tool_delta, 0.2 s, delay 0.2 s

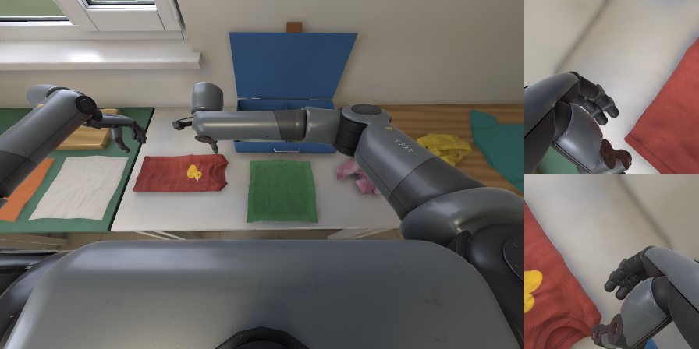R -176 515 385, 7 96 -28, -38 28 88, 45, tips 17 16 123, 26 77 125, 6 78 125, -15 78 121. L -465 514 387, -6 96 -28, -35 -28 -89, 45, tips 17 -16 124, 26 -77 125, 6 -78 124, -15 -77 121. Base. Head 0 63. Camera 626, 0 89 45, 100 0 0

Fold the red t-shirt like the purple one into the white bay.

R501472496483493475501t500499500i500501500m500500500r500500500 L505509490518494525500t500501500i500499500m500500500r500500500 B500500500
